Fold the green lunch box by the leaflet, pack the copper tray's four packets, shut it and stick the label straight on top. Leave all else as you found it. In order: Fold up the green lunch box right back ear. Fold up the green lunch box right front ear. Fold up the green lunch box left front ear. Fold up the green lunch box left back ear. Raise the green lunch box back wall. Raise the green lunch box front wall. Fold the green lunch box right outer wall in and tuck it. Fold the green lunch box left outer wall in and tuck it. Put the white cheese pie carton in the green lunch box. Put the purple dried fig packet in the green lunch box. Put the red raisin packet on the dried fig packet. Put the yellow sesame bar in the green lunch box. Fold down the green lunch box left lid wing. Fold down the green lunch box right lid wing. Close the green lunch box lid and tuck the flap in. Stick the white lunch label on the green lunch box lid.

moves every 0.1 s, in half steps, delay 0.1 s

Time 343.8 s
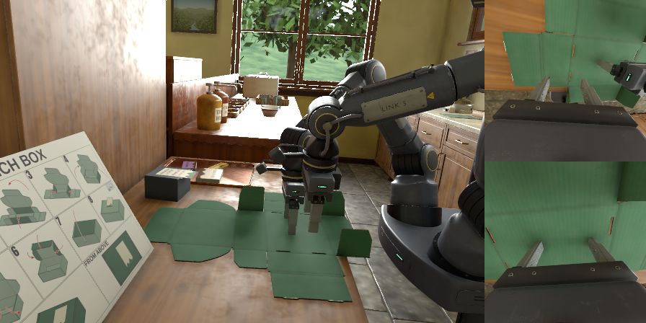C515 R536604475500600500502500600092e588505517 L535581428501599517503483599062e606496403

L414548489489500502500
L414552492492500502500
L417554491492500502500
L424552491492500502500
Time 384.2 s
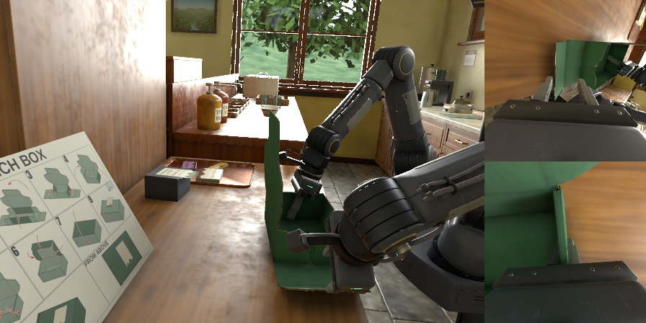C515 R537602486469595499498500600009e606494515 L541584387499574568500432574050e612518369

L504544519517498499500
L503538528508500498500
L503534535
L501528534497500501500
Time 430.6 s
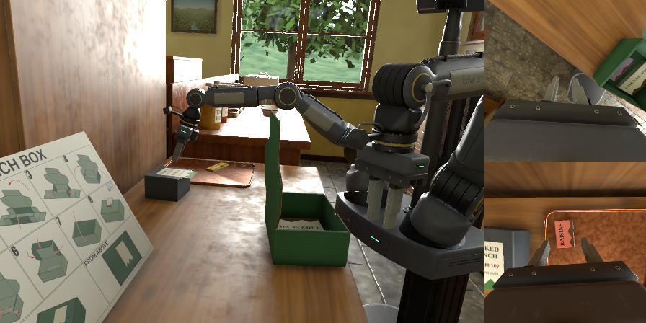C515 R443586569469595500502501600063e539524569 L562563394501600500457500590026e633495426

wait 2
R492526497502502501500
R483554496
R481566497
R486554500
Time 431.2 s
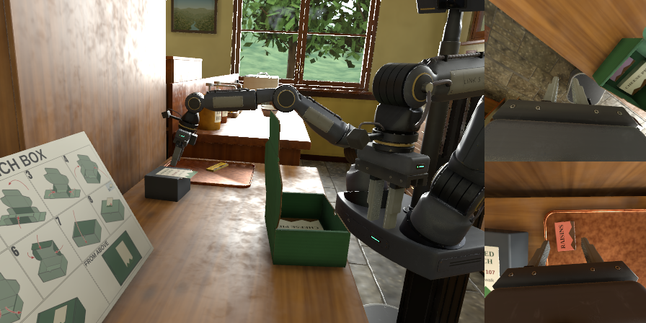C515 R440594568469595501503500600063e536530568 L562563394501600500457500590026e633495426

R490540501
R497530501
R500516500
R502506501
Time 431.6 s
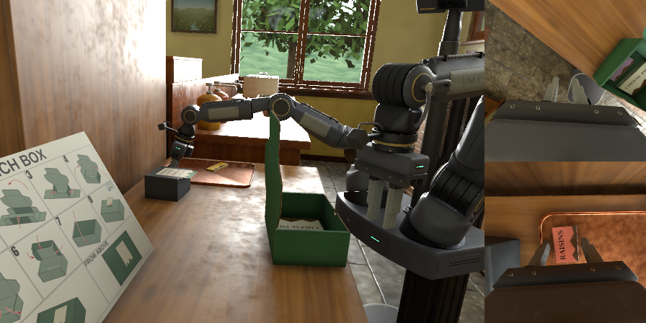C515 R438602568469595501503500600063e534534568 L562563394501600500457500590026e633495426

hold
R503498499501500498496
hold
hold
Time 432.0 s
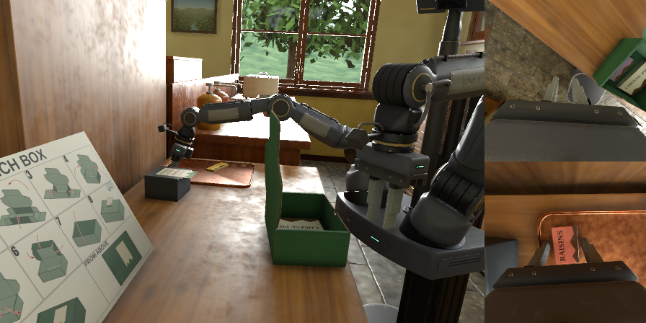C515 R438602568469595501503500600063e534535567 L562563394501600500457500590026e633495426

hold
R502498501499500502496
hold
R502498501500500500496
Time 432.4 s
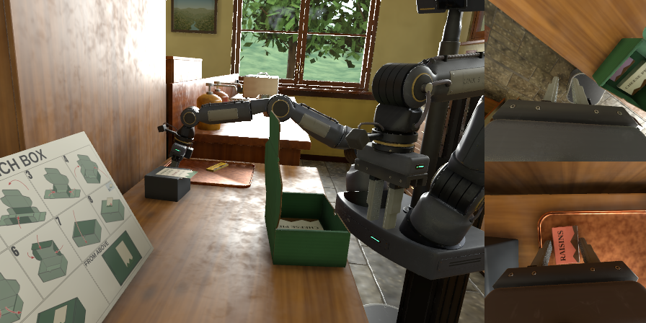C515 R438602568469595501503500600055e534534568 L562563394501600500457500590026e633495426

hold
R502498501500500500496
hold
R503494502
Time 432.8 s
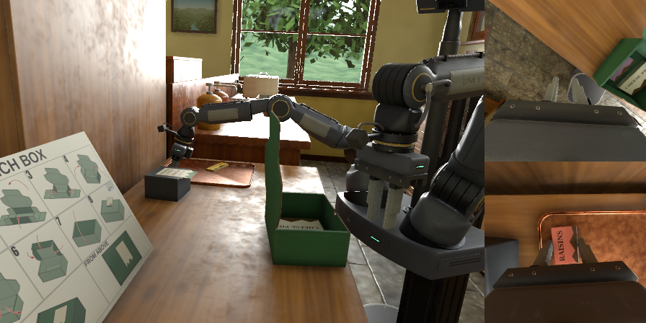C515 R438602568469595501503500600050e534535567 L562563394501600500457500590026e633495426

R507476500500500500496
R513458499
R516448498
R516450501
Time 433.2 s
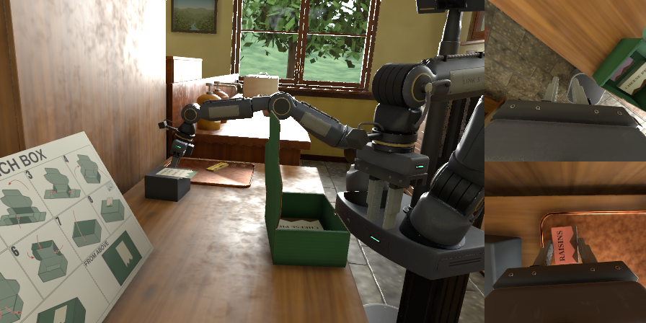C515 R439597568469595501503500600049e536530568 L562563394501600500457500590026e633495426

R511468502
hold
hold
hold
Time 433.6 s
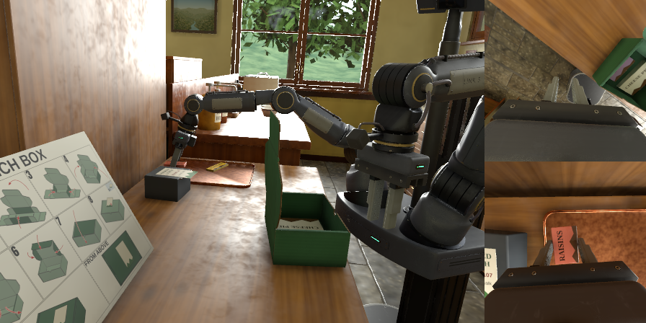C515 R441591568469595501503500600049e537528568 L562563394501600500457500590026e633495426

R511456498
R527418496
R558416485
R586452475
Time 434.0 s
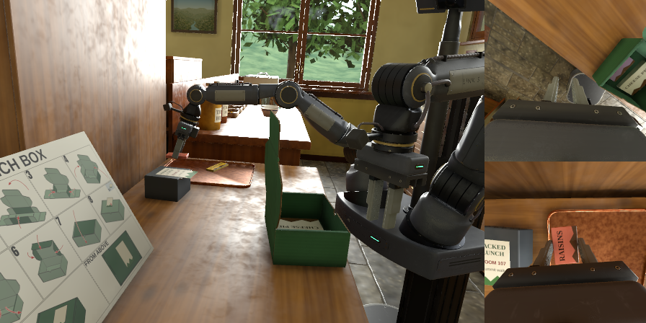C515 R446579566469595501503500600049e543518568 L562563394501600500457500590026e633495426

R600476467
R606490466500498500500
R609496464
R607498464
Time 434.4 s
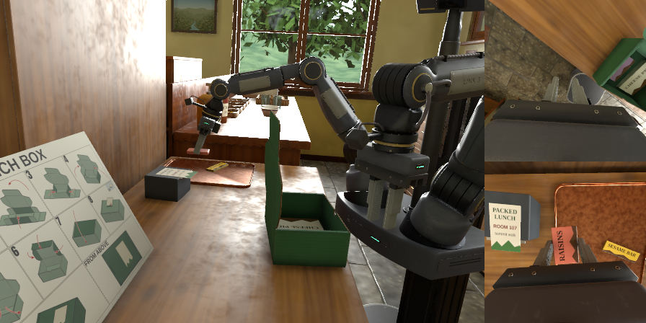C515 R471576558468595501502500600049e562500569 L562563394501600500457500590026e632495426

R608498463
R607498464
R609498464
R608498466
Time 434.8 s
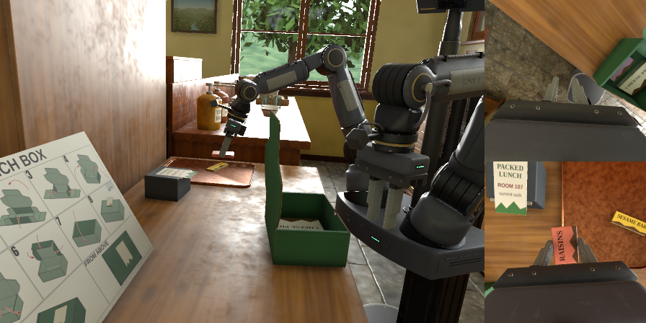C515 R491576551468595501502500600049e579491573 L562563394501600500457500590026e632495426

R607498464501498498500
R608498463
R607496464
R605496463
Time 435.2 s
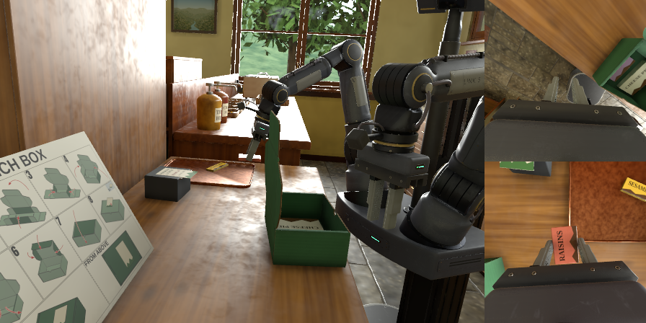C515 R513576543468595501501500600049e592487580 L562563394501600500457500590026e632495426

R605498456
R599498447
R584498433
R571498417500498500500
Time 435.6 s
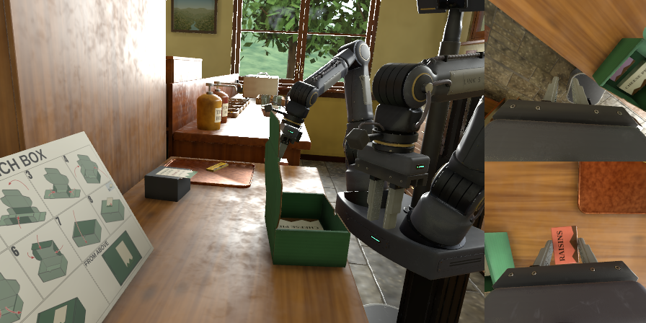C515 R533575532468595501501500600049e599487586 L562563394501600500457500590026e632496426

R552498402
R534498396499498497500
R522500390
R515500388
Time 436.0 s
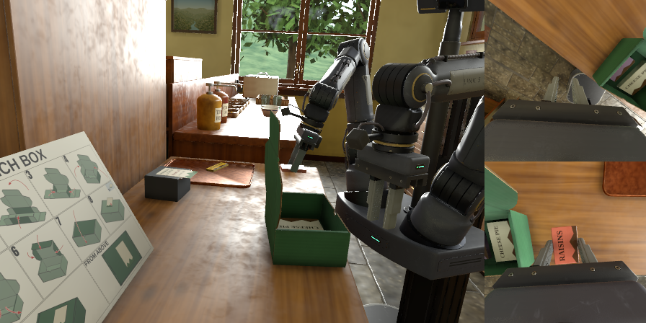C515 R542575510469595501500499600049e593486572 L562563394501600500457500590026e632495426

R509500391499498502500
R505498386
R500500390
R496500390
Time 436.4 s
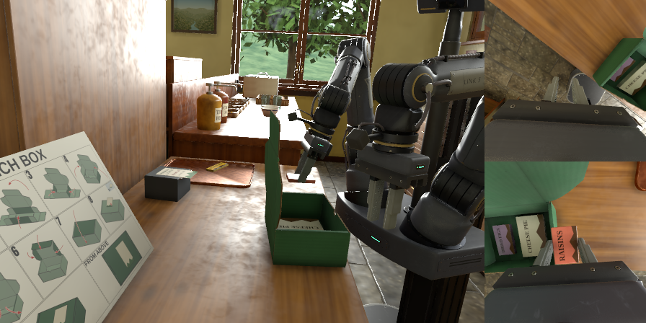C515 R543576486469595501499499600049e589487552 L562563393501600500457500590026e632495426

R496500390
R497498388
R494500391
R494502391
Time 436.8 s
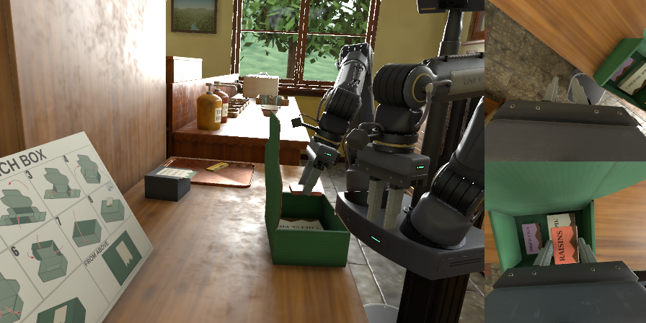C515 R541576459469595501499499600049e585494531 L562564393501600500457500590026e632495426

R495506394
R496516404
R497542436
R497568467
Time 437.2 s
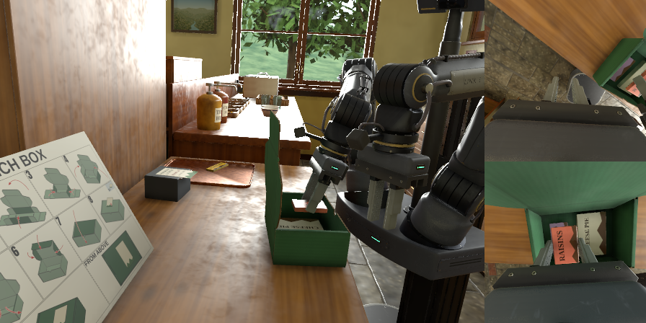C515 R540581443469595501499499600049e584506514 L562564393501600500457500590026e632495426

R497578491
R497576501
R501558503
R501536503498500499516
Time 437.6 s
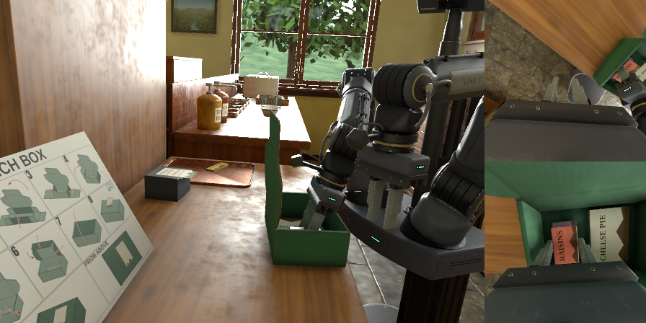C515 R540596441469595500499499600049e582510510 L562564393501600500457500590026e632495426

R501518503
hold
hold
hold
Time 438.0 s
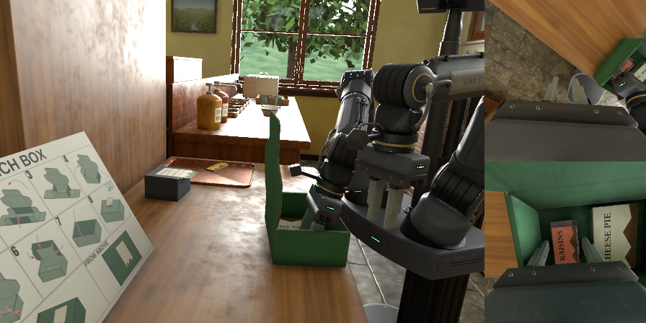C515 R540599441469595500499500600065e582511509 L562563393501600500457500590026e632495426

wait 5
R502498504
hold
hold
hold
R501456503
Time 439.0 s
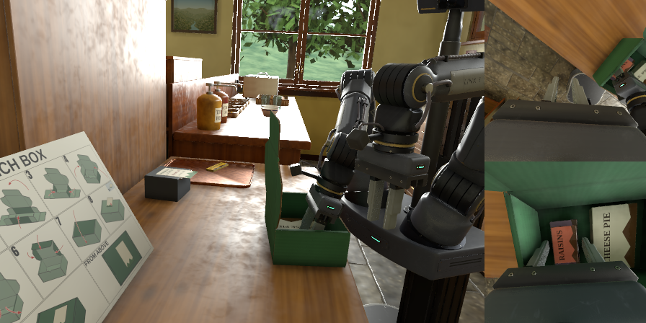C515 R540598441469595500499500600065e582511509 L562563393501600500457500590026e632495426

R502414504500500500496
R504396512500498500500
R505406525501496498500
R505434558502492494500
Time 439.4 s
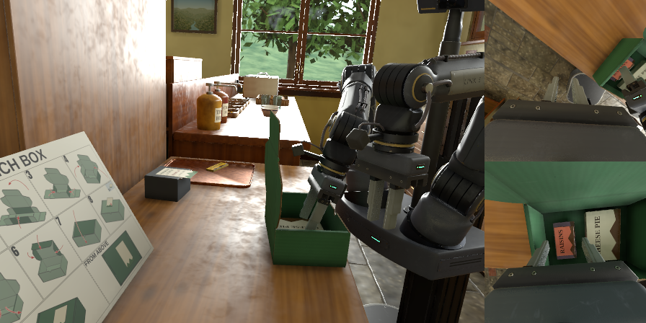C515 R540582443469595500498500600065e583505516 L562563393501600500457500590026e632495426

R504466593503488488500
R503490612503488485496
R504498615503486485500
R505500618503486485496
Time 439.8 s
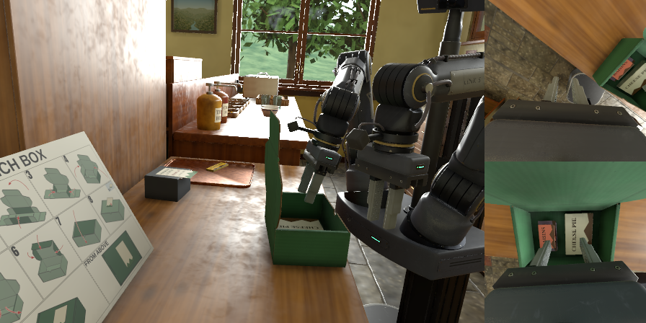C515 R541576462477597499490499599057e582494535 L562563394501600501457500590026e632495426

R505498618503486485500
R505498618504486486500
R505498618504486486500
R503500616504486486500
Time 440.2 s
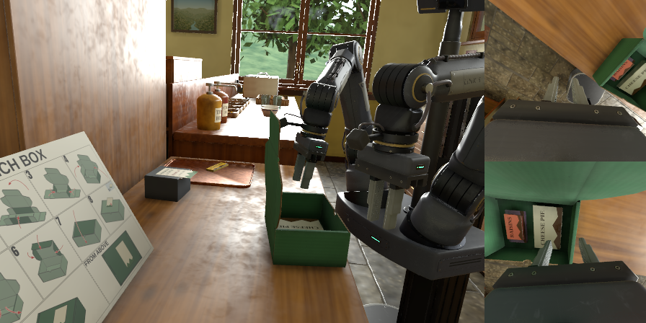C515 R542576486487599499479498598053e582489555 L562563394501600501457500590026e632495426

R500500614503486485500
R492500612503484488500
R481502609504482491500
R470504605502482494500
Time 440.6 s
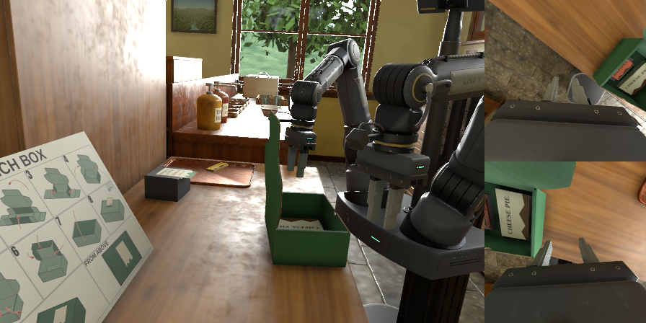C515 R540576510496600500467499595053e585488571 L562563394501600501457500590026e632495426

R460506598501482496500
R452508593502482497500
R447508589503480499500
R444510585502480501500
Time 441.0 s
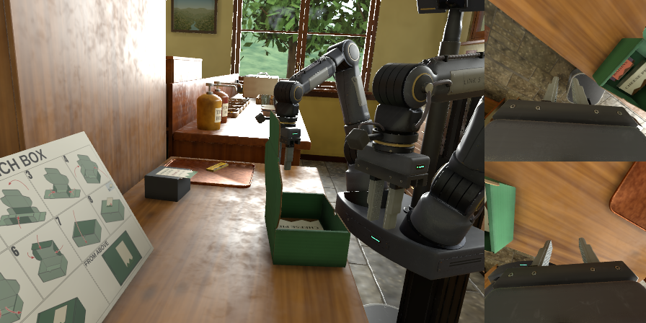C515 R531577530500600500455500589053e586489578 L562563394501600500457500590026e632495426

R444508583500480500500
R440508585500480500500
R443510584500480500500
R443510584502480501500
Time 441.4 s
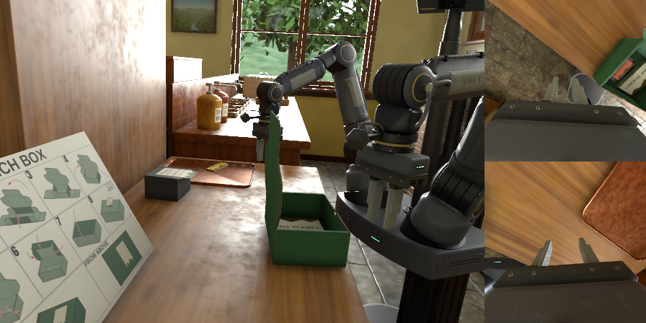C515 R519580547500600500442500582053e582490581 L562563394501600500457500590026e632495426

R442510586502480501500
R443508584499480502500
R443510584499480502500
R443510584501480503500
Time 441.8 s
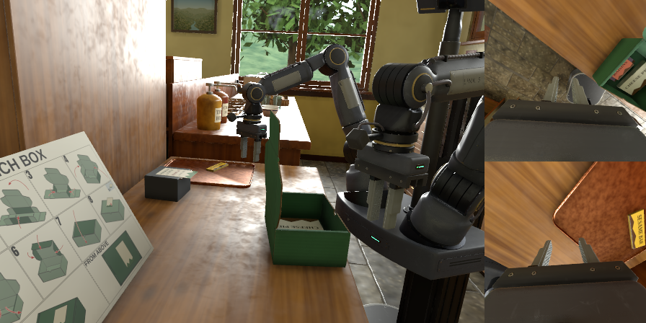C515 R506582565500600500431500572053e576493582 L562563394501600500457500590026e632495426

R443510584502480501500
R444508583500480500500
R443508584500480500500
R444508583502480501500
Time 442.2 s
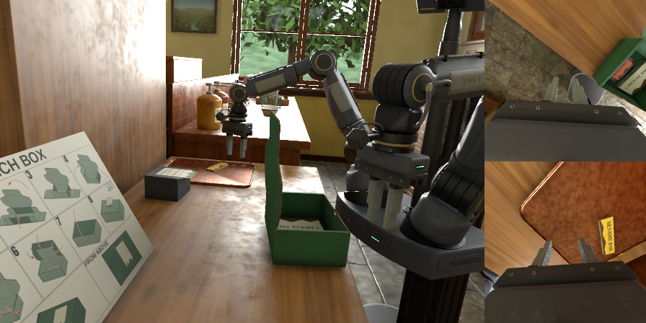C515 R494584583500600500421500561053e566500585 L562563394501600500457500590026e632495426

R443510584501480503500
R444510583499480502500
R447508578500482500500
R466504549502488501500
